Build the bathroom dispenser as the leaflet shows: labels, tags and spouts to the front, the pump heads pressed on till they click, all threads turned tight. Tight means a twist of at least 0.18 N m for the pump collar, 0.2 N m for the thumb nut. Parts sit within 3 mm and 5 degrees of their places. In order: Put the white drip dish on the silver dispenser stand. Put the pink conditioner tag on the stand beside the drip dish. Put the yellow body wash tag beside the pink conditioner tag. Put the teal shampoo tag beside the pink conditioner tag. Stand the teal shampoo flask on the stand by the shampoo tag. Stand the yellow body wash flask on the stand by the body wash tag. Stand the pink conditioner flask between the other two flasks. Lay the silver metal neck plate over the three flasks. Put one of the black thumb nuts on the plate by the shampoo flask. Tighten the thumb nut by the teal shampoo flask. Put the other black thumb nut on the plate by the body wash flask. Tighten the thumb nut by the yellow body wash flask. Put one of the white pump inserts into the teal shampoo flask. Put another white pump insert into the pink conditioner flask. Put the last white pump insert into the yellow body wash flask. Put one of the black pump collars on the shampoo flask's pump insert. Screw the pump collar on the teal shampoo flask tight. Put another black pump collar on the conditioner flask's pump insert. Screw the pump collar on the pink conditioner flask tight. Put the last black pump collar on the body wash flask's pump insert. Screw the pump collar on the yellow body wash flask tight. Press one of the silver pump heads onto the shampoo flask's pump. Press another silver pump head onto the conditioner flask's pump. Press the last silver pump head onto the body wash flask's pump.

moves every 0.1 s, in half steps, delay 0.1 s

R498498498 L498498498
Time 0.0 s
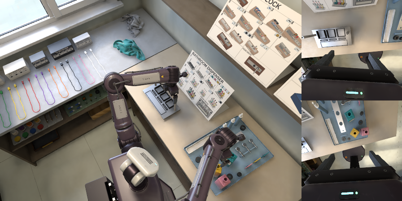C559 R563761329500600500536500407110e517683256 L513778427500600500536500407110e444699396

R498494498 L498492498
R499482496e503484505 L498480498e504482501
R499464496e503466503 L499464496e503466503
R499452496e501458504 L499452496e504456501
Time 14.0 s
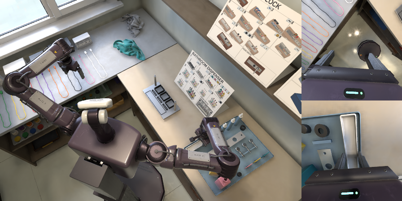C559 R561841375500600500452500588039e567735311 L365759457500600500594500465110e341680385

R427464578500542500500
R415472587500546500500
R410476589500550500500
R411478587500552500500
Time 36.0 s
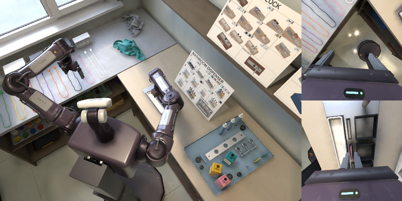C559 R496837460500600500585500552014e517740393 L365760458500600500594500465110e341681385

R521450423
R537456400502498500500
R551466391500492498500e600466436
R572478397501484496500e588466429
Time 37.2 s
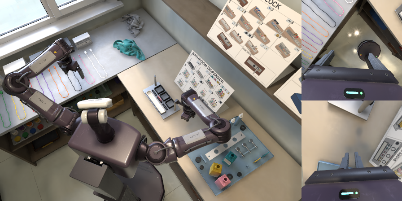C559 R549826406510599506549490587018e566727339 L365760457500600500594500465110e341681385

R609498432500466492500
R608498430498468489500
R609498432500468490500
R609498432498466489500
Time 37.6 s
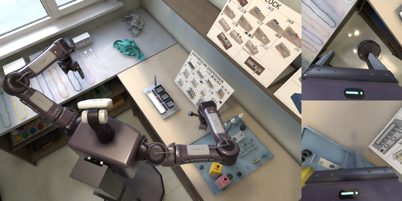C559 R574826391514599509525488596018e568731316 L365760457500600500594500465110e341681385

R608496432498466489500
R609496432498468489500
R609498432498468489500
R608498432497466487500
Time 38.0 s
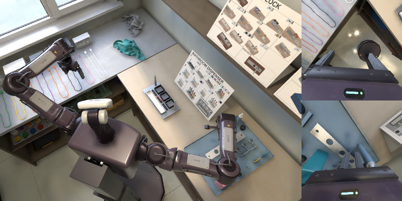C559 R598826376519597512499488599018e565736300 L365759457500600500594500465110e341681385

R608498432497466487500
R608496432497468487500
R607496434497468487500
R608496432494468488500
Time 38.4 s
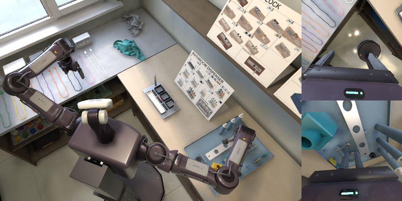C559 R622826360524596515473492596018e562738293 L365759457500600500594500465110e341681385

R605496433495468487500
R598504440497470487500
R583512449496474489500
R553524467497484493500
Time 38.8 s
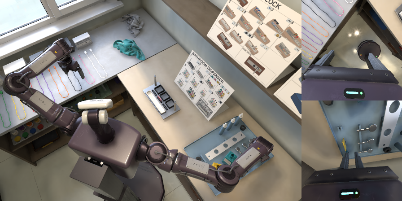C559 R644827346528594517452498588018e564737298 L366759457500600500594500465110e341681385

R522536486499494496500
R503532497498498498500
R496520499
R496510499
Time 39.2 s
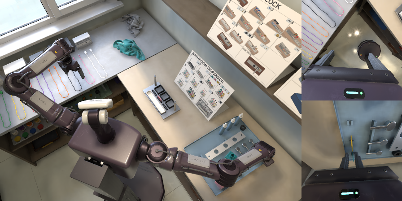C559 R648834344529594517449500586018e565737302 L365759457500600500594500465110e341681385

R498504500
hold
R496498499
hold
hold
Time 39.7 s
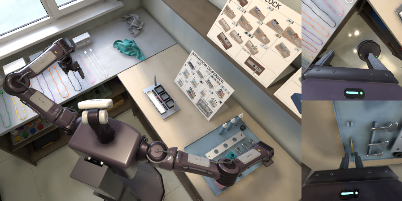C559 R648835344529594517449500586018e565737302 L365759457500600500594500465110e341681385

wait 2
R496498501
hold
R496496501
hold
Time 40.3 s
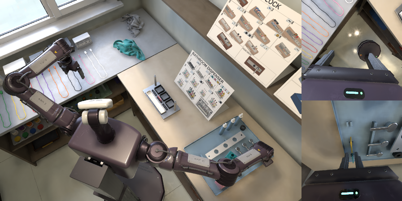C559 R647835345529594517450500586018e565737302 L365759457500600500594500465110e341681385

hold
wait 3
R496508499
R495520497
R497524497
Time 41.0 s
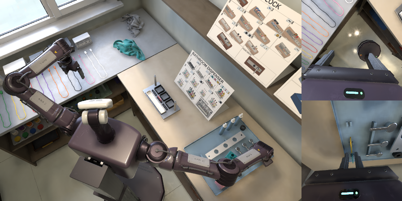C559 R647837345529594517449500586018e566738303 L365759457500600500594500465110e341681385

R498522498
R498516500
R496510499
R496506499
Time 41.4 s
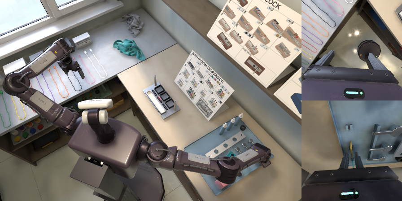C559 R647842345529594517449500586018e566739305 L366759457500600500594500465110e341681385

hold
R498498498
R498498498500500498482
R498498500
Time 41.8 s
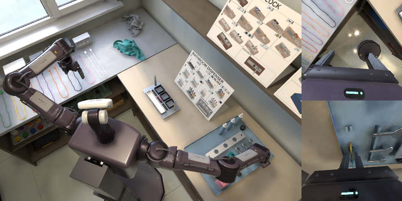C559 R647843344529594517450500586018e566739305 L365759457500600500594500465110e341681385

hold
hold
hold
hold
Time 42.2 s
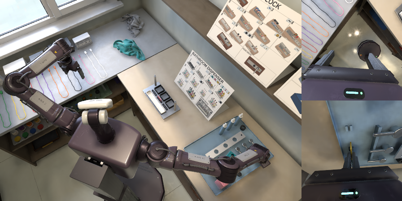C559 R647843345530594517450500586003e566739305 L365759457500600500594500465110e341681385

hold
hold
R498480500
R494460501500502500500
R478438507502506502500
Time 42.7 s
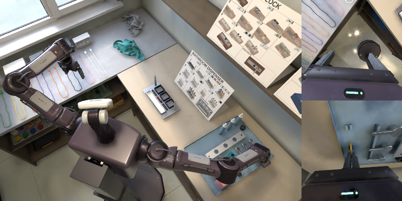C559 R647839345530594517450500587003e565738303 L366759457500600500594500465110e341681385

R456426521501512504500
R426446537499522506500
R400474551498528508500
R388488559498530508500
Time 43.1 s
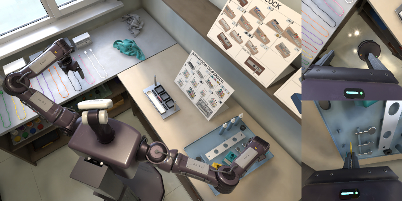C559 R632828353529595513464498593003e562737294 L365759457500600500594500465110e341681385

R386492560499532506500
R386494559499534506500
R386494559499532506500
R387494557499532506500
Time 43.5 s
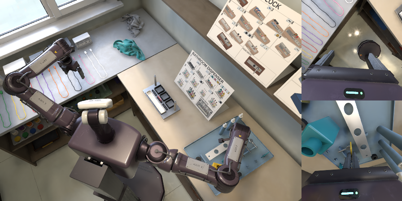C559 R607826367527596505488498599003e564736297 L365759457500600500594500465110e341681385

R388494559499532504500
R388494559497532503500
R388494559497534503500e514488591 Le501500504
R389494557499534504500e508484600
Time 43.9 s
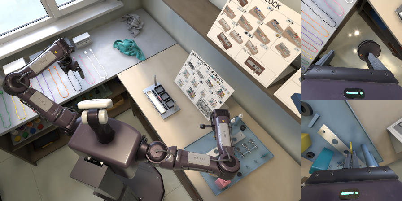C559 R583825381525597497513499599003e567735313 L365759457500600500594500465110e341681385

R388492559500532502500e500476609
R387494557498532502500e488464626
R389492557498534502500e474450634
R391492557498534500500e460448631
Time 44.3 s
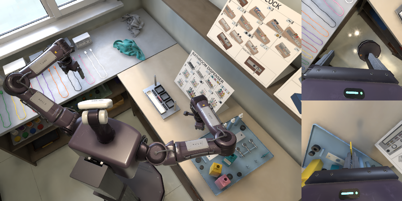C559 R558824394523597490537501593003e566727339 L365760457500600500594500465110e341681385

R390494561498534500500e441452634
R395498567498534498500e428470629
R400500572497532497500e418480619
R405506577498532498500e410496609
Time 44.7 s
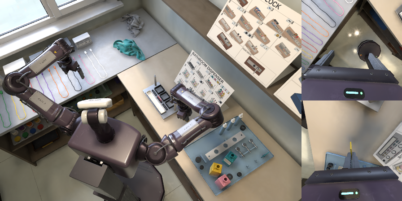C559 R535823410522596482560502580003e551719367 L365760457500600500594500465110e341681385

R410510582498532498500e397508602
R417512586497532497500e389520592
R421514587497530495500e379532582
R428514582499526496500e372536568
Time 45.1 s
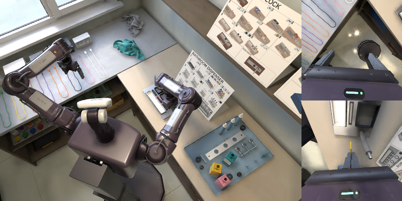C559 R516826430519595474578502563003e527723388 L365760457500600500594500465110e341681385

R439514572499524496500e372542551
R458520550501516496500e396542532
R478526526502508498500
R494524509
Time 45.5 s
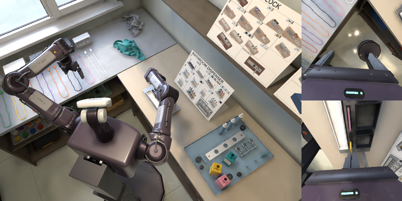C559 R506831442518594470585500552003e506731396 L365760458500600500594500465110e341681385

R502518498
R503512495
R501506496
hold
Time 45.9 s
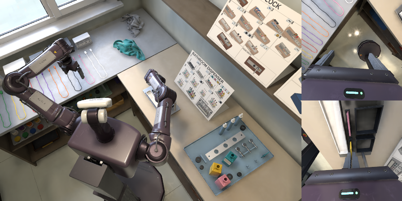C559 R506834442518594471585500552003e505734396 L365760457500600500594500465110e341681385

hold
hold
hold
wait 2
R503500495
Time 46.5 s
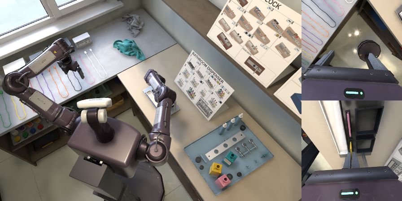C559 R506834442518594471585500552003e505734396 L365760457500600500594500465110e341681385

R506500493
hold
R503498495
hold
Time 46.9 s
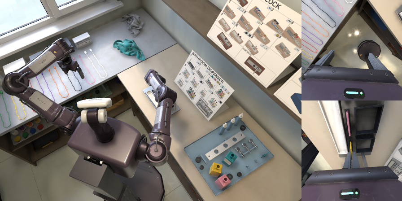C559 R507835442518594471585500552003e505734396 L365760457500600500594500465110e341681385

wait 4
R501506496
R501514496
R501514496
R501510496
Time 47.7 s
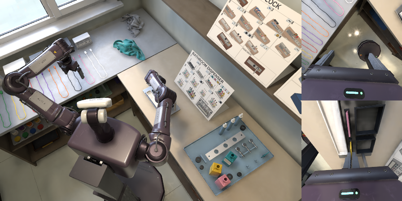C559 R507837442518594471585500552003e504736396 L365760457500600500594500465110e341681385

R501508494
R501504494
hold
hold
